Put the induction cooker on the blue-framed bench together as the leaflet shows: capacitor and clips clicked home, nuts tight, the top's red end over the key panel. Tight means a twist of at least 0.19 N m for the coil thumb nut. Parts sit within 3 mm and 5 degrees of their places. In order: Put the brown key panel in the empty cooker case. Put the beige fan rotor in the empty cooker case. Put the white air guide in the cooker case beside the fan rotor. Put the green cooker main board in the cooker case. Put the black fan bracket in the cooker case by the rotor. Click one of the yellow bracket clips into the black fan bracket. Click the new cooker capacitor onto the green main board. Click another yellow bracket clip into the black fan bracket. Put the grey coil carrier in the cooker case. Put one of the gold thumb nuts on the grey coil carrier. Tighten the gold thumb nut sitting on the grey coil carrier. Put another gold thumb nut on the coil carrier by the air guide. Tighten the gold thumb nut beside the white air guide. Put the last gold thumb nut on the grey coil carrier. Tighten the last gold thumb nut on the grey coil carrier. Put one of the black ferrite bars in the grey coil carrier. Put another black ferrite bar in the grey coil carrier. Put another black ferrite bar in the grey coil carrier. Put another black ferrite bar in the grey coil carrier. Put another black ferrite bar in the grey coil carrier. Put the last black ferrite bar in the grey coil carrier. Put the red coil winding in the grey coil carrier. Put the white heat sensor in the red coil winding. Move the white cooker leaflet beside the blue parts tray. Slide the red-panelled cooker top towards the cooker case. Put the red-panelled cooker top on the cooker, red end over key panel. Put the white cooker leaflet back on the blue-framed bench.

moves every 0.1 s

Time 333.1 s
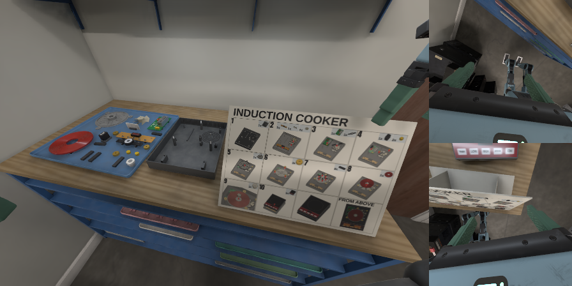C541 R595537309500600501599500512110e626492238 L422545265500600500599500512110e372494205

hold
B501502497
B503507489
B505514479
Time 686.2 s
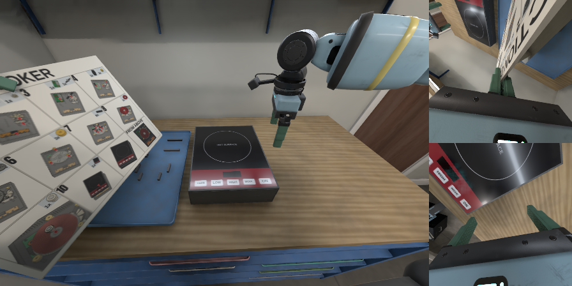C541 R547566336504600500523499597110e604513287 L407522315552569551415549519003e362540237

hold
hold
hold
B500500497
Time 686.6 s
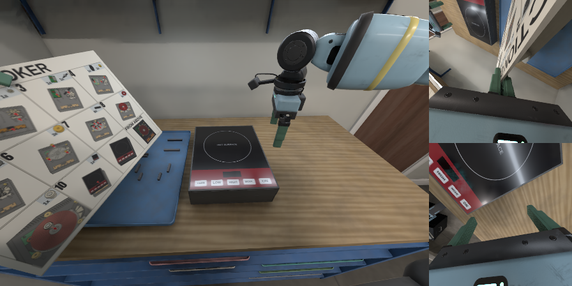C541 R547566336504600500523499597110e604513287 L407521316552568551415549520003e362540237

B500499488
B499498475
B499497463
B499496451
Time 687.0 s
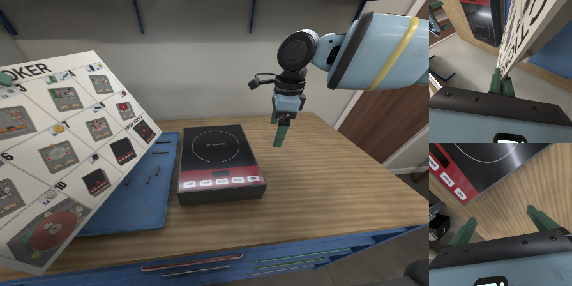C541 R547566336504600500523499597110e602513289 L407521316552568551415549520003e361540235

B499496441
B498495434
B498495428
B498495425
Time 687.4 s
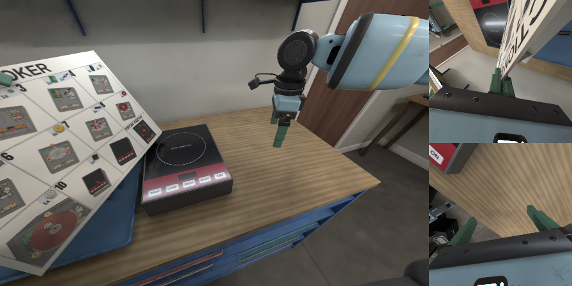C541 R547566336504600500523499597110e601513290 L407521316552568551415549520003e361540234

B498495424
B498494426
B499495430
B499496436
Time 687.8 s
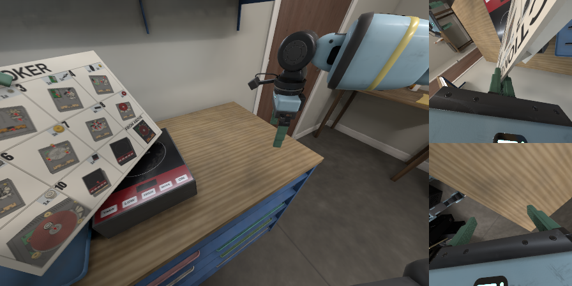C541 R547566336504600500523499597110e601513289 L407521316552568551415549520003e361540234

B499496444
B499496454
B499497466
B499499479
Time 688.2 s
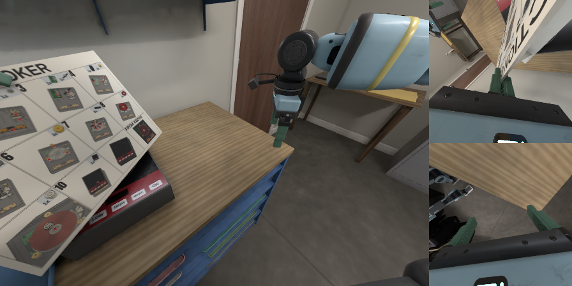C541 R547566336504600500523499597110e603513288 L407521315552568551415549520003e361540236

B500500491
B500500492
B500499483
B501497469
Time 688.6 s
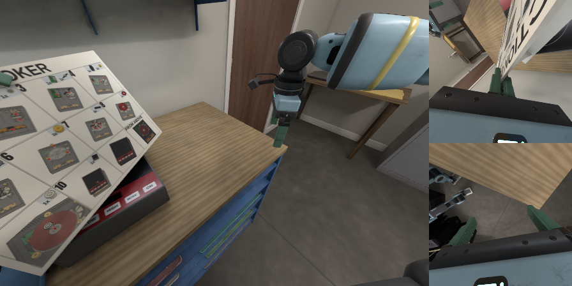C541 R547566336504600500523499597110e603513288 L407521316552568551415550520003e362540236

B502496457
B502496446
B501496438
B501495431
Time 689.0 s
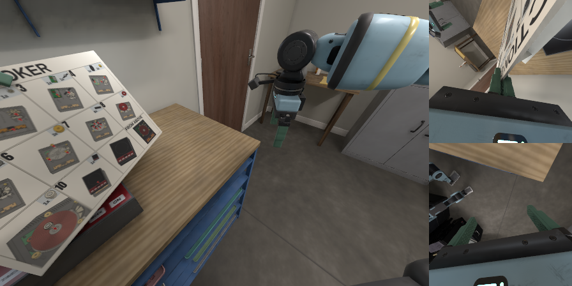C541 R547566336504600500523499597110e602513289 L407521316552568551415550520003e361540234

B501495427
B502495424
B502495424
B502495426
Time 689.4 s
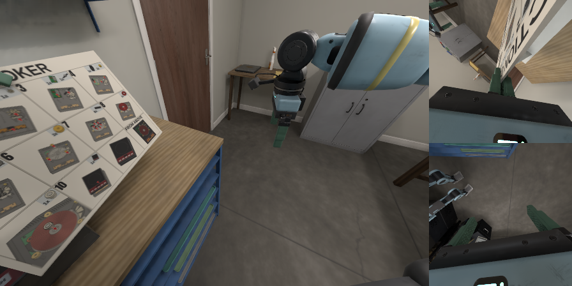C541 R547566336504600500523499597110e601513289 L407521316552568551415549520003e361540233

B502495431
B501495438
B501496447
B501497457
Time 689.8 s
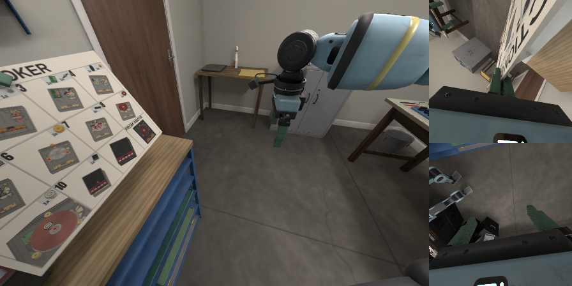C541 R547566336504600500523499597110e602513288 L407521315552568551415549520003e361540235

B501498469
B501499482
hold
hold
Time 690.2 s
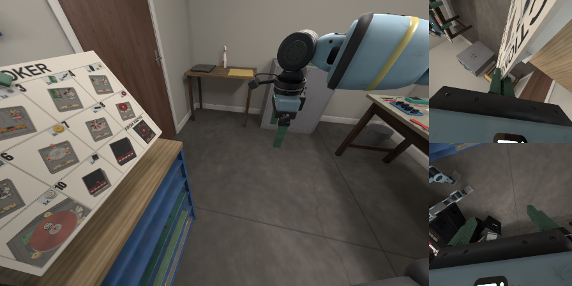C541 R547566336504600500523499597110e604513287 L407521315552568551415549520003e362540238

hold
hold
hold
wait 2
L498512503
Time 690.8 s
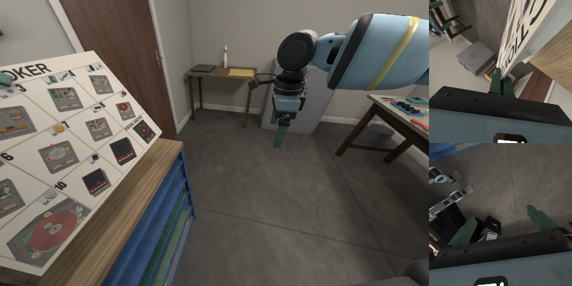C541 R547566336504600500523499597110e604513287 L407521315552568551415549520003e362540238

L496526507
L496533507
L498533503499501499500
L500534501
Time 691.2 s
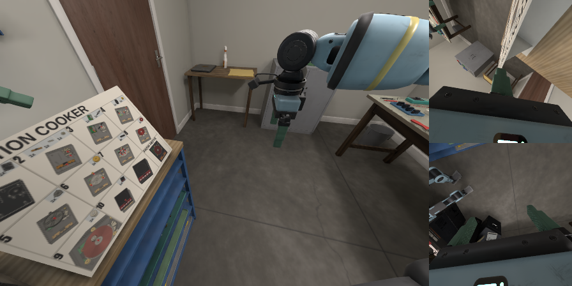C541 R547566336504600500523499597110e604513287 L406533318553568551416550520000e360545233

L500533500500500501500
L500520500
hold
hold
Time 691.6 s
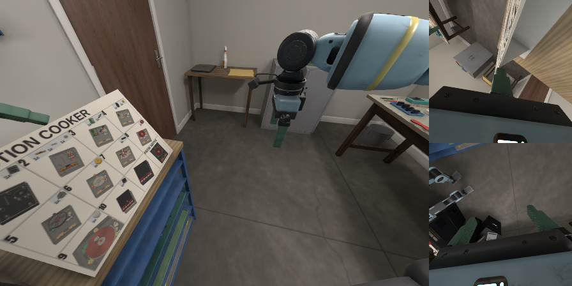C541 R547566336504600500523499597110e604513287 L406542318552568551415550520000e359548229

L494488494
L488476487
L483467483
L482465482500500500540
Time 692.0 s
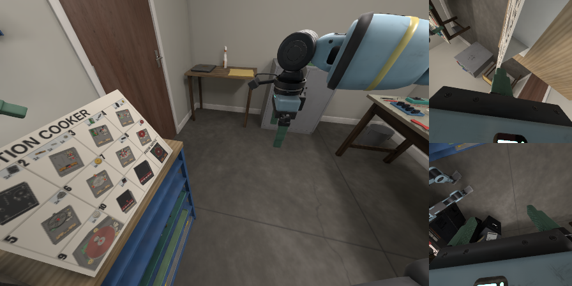C541 R547566336504600500523499597110e604513287 L402534314552568551415549520000e359545228

L484469484500500500540
L488477489500500500540
L494487494500500500540
L499496498500500500540
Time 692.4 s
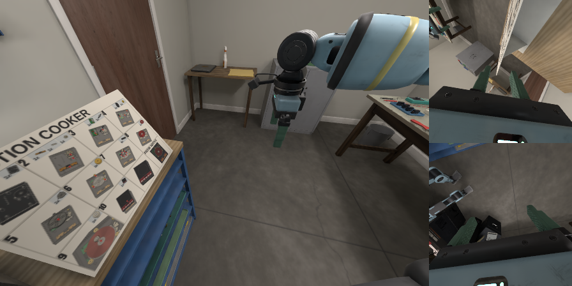C541 R547566336504600500523499597110e604513287 L396523309552568552415549520049e359542228

L500500500499500500540
L500500500499500500540
L500500500500500500532
hold
